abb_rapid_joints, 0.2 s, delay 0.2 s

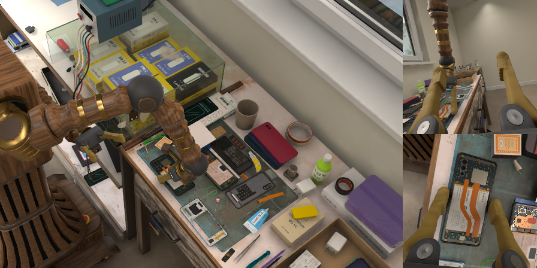R joints 115 21 -21 91 52 -51 19, 421 -369 21, 2 50 -87, 100 -4 0, 72. L joints 28 3 96 87 22 -32 6, 262 -248 152, 8 -86 50, -100 -9 0, 90. Torso joints 302. Camera -169 -1094 1465, 42 44 -80, 78 -62 7
T_ROB_R: MoveAbsJ [114.7,21.2,-21.1,91.3,52.1,-50.7,18.6], vmax, fine, tool0;
T_ROB_R: g_MoveTo 72.0;
T_ROB_L: MoveAbsJ [28.2,2.5,96.4,86.8,22.2,-32.5,5.9], vmax, fine, tool0;
T_ROB_L: g_MoveTo 90.2;
Set_torso [302.0];

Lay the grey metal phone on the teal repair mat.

T_ROB_R: MoveAbsJ [115.0,21.1,-21.5,91.2,51.9,-51.3,19.0], vmax, fine, tool0;
T_ROB_R: g_MoveTo 87.1;
